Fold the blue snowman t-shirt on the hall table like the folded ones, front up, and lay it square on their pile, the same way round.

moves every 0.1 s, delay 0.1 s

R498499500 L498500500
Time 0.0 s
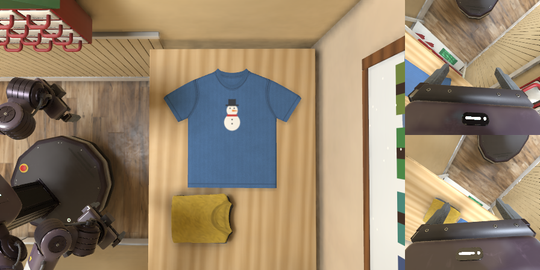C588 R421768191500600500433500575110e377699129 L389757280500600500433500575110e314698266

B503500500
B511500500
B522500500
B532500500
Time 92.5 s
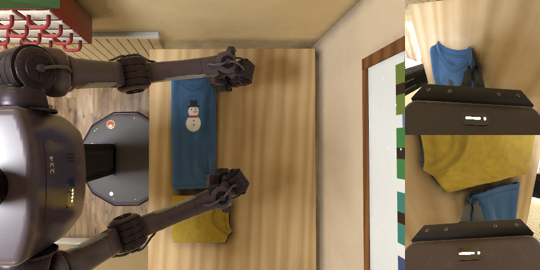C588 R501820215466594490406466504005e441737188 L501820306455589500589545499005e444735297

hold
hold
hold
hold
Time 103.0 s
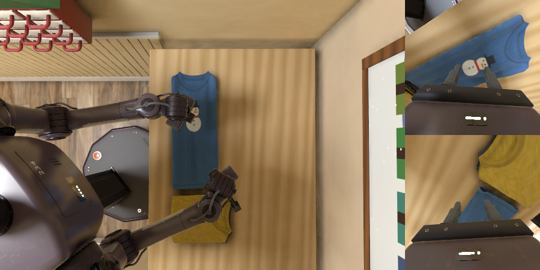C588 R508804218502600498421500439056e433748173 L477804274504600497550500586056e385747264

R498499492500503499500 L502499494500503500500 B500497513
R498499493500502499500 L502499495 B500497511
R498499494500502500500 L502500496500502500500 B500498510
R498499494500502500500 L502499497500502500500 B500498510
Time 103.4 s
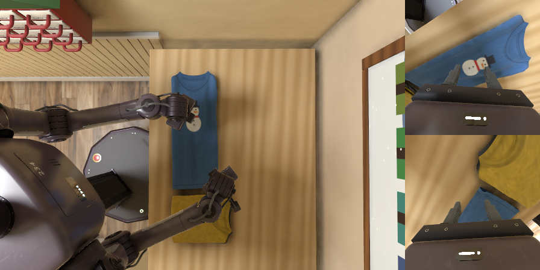C588 R508804218502600498421500439056e433748173 L477804274504600497550500586056e385747263

R498499495500502500500 L501499498 B500498509
R498499496 L501500497500501500500 B500498507
R498499497500501500500 B500499505
R499499497 L500499498500501499500 B500499504
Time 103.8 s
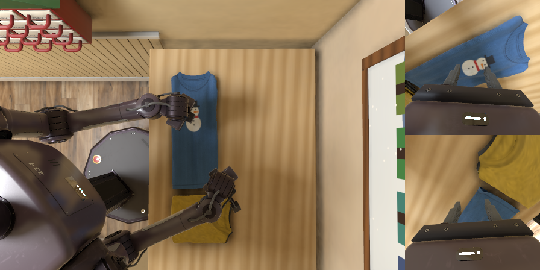C588 R508804218502600498421500439056e433748173 L477804274504600497550500587056e386747262

L499499499500501499500 B500499504
R498499499 L499500499500501500500
R498500499500501500500
L499499500
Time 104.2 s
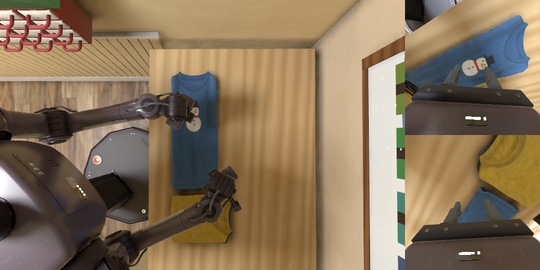C588 R508804218502600498421500438056e433748173 L477804274505600497550500586056e385747262

hold
R499499500
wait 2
R497499506500495500506 L497500497500497500506
R496499512500491501500 L496500494500495500500
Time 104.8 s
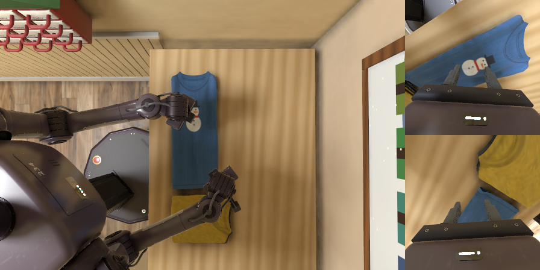C588 R508804218502600498421500439056e433748173 L477804274504600497550500586056e385746262

R496500515501489501500 L495501493500494499500
R495500517501489501500 L495502493500493499500
R494500517500489501500 L495502492500493500500
R495500518500489501500 L495502491500494500500
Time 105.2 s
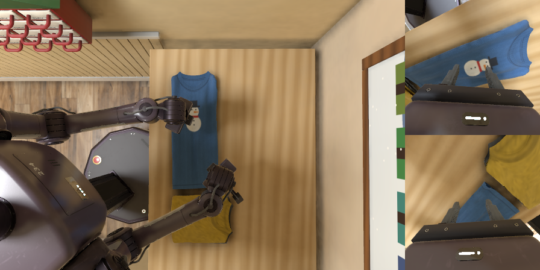C588 R507805224500600499431499428062e435748175 L476805271505600498542500591062e383747261

R496501519501489501500 L495503492500494500500
R495502520501489501500 L495504491500494500500
R494503520501490501500 L495505492500494499500
R494503520501490501500 L495505492500494499500
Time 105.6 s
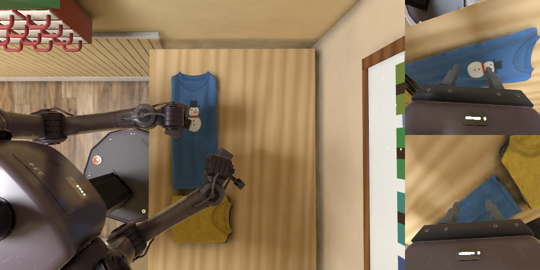C588 R505805233499600499445499417062e439748178 L474806267505600498533500594062e381747261

R494503520501489501500 L495505492500494500500
R494504520501489501500 L496506493500494500500
R495505519500489501500 L496506494500493500500
R496505518500489501500 L496506494500493499500
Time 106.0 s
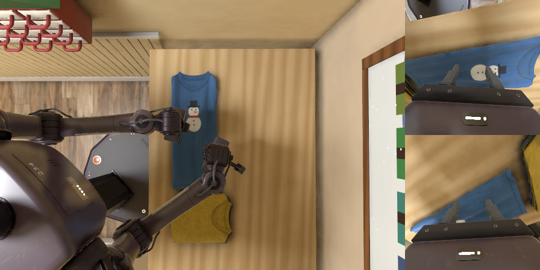C588 R503807242497600500459499409062e443749182 L472809264506600499524500597062e379748260

R495505518501490501500 L496507495500494499500
R495505517501490501500 L497507496500494500500
R496506515501489501500 L497508496500494500500
R496507515501489501500 L497508496500494500500
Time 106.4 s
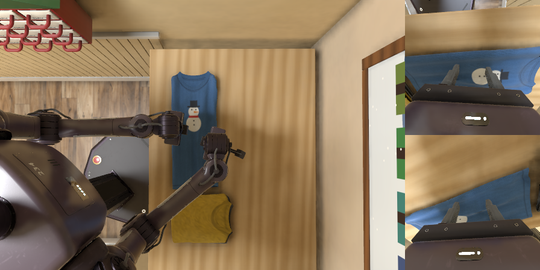C588 R501810250496600500474499403062e448748185 L471812262506600500514500599062e377748260

R496509514501489501500 L497509497500494500500
R496511512501489501500 L498509497500494499500
R497512510501490501500 L498508497500494499500
R497511509501491500500 L498507498500494500500
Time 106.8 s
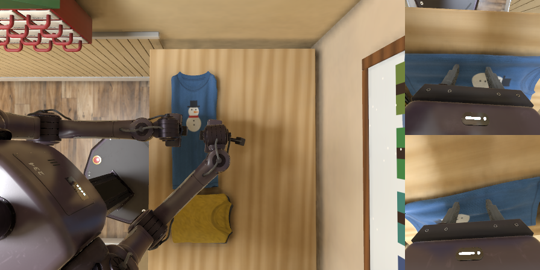C588 R500815256494600500492499400062e454747187 L471817261507600500505500600062e377748260

R497510508501494500500 L498506499500496500500
R497509507 L499505499
R498505504 L499503499
R499501501500500500500
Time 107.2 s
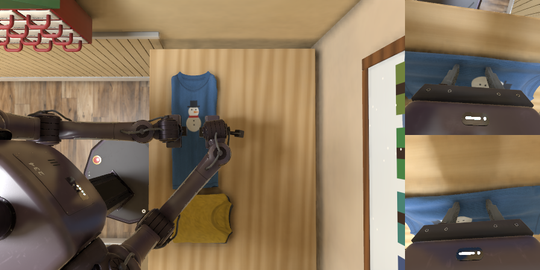C588 R499820260493600500501500400062e459746188 L470820260507600501499500600062e377748260

hold
hold
L498500500
hold
hold
